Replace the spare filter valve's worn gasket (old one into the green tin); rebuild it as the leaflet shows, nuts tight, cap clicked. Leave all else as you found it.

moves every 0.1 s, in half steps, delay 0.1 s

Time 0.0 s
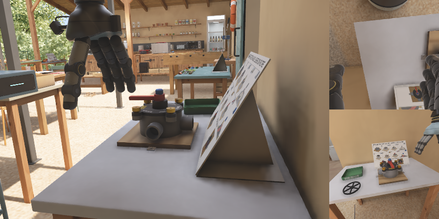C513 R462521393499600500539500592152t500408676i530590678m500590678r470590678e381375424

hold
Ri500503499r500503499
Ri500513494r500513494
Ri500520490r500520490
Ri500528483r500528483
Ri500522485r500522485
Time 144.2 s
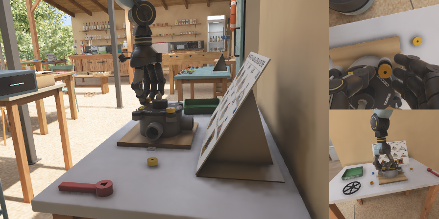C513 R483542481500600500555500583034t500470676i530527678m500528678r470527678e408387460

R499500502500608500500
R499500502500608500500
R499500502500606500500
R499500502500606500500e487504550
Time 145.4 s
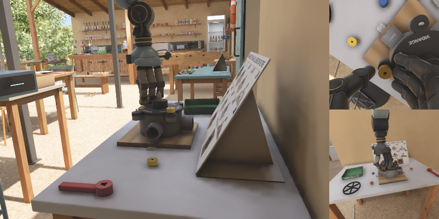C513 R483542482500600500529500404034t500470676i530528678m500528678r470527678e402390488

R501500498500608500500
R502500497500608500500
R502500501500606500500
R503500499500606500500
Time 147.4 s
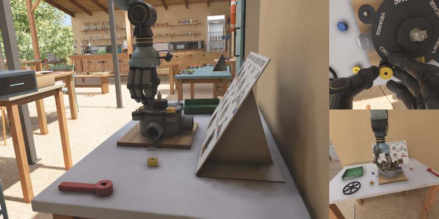C513 R484542482499600500458499409022t500480675i530515676m500525679r470515676e401394500

R497498498501392498500i500498500m500487497
R497498498501392498500m500486496r500498500
R498498496500394500500
R498498496500394500500e508488456
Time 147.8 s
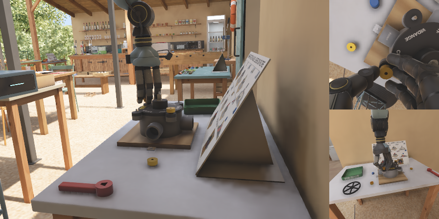C513 R483542483500600500532500405022t500480675i530513676m500525679r470513676e402390489

R498498496500394500500
R498498496500392500500
R500498496500392500500
R500498496500394500500
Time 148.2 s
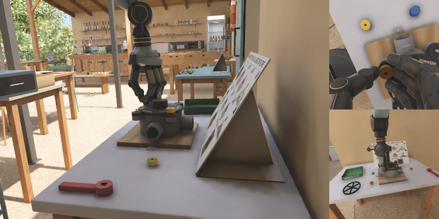C513 R482542482500600499588500453022t500480675i530513676m500525679r470512676e404388481

R500498496500394500500
R502498497499392502500
R503498495499392502500
R503498495500394500500
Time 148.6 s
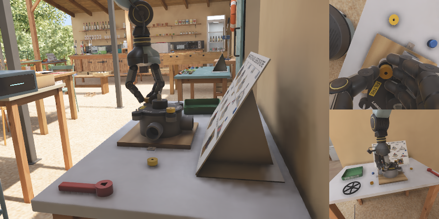C513 R483542481500600499597500526022t500480675i530513676m500525679r470512676e405387471

R502500497500394500500
R502500497500394500500
R504500498499394502500e511504458
R504500498499394502500
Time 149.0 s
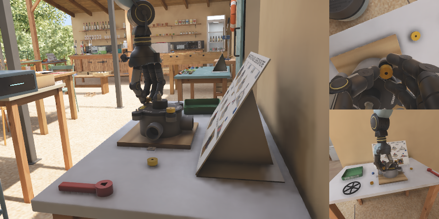C513 R483542481500600500553500585022t500481675i530513676m500525679r470512676e407387461

R503500499500392500500
R503500499500392500500
R503500499500394500500
R502502501499394502500i500499499m500484495
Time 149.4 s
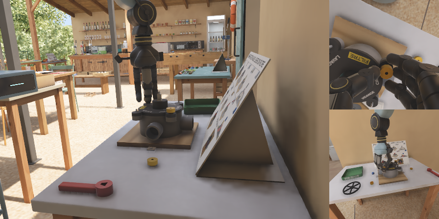C513 R484542481500600500480500598022t500481675i530513676m500526680r470512676e410388452

R502500501500394500500
R502500501500396500500e513512459
R502500501500426500500
hold
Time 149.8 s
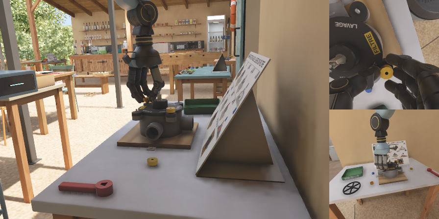C513 R484542481500600500420500560021t500481675i530512675m500526680r470512676e412390442

R500500500500494500500
hold
hold
R501482505500508500500
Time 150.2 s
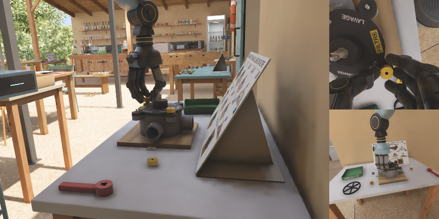C513 R484542481500600500416500554021t500481675i530512675m500526680r470512676e413391441

R506466513500520500500
R517472534500544500500
R529492552502566501500
R535512567502578501500
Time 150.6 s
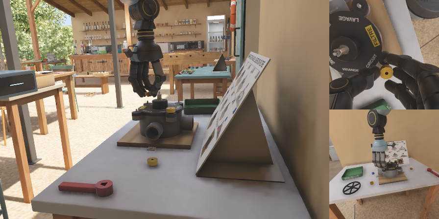C513 R486537485500600500429500570021t500481675i530512675m500526680r470512676e411389444

R535516567500580500500
R532522563500580500500
R533530559500582500500
R529542552501582498500
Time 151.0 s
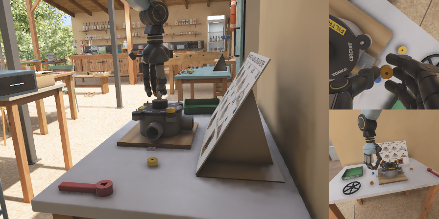C513 R494541498499600500478500598021t500481675i530512675m500526680r470512676e417394457

R524552547501580498500
R516562535501580498500t500509497m500483494
R514568524500580500500
R508570514500580500500
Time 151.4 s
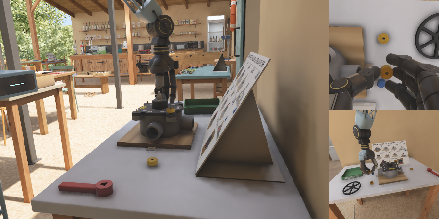C513 R498553507499600500534500594021t500481675i530512675m500526679r470512676e423401470

R505570508501574498500e516538559
R501558503501548498500e512530542
R499540502e511520521
R499518497e507510504
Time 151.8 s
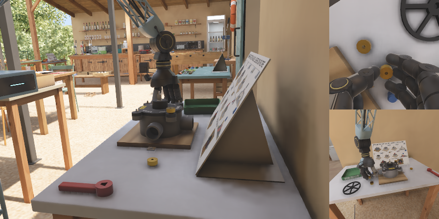C513 R499566509499600500570500571022t500481675i530512675m500526679r470512676e427409481

Re503502499
hold
hold
R500500500
Rt500505499m500492498
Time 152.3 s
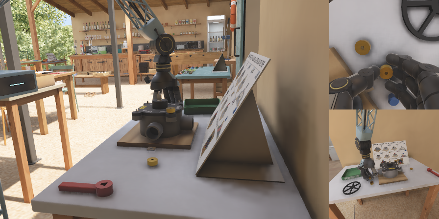C513 R499567508500600500570500572021t500481675i530512675m500525679r470512676e428410481

R500500500500498500500t500501500m500499500
Rt500499500i500501500m500501500r500501500
R498500499500500500500
R500498500500502500500t500499499i500502500m500501499r500502500
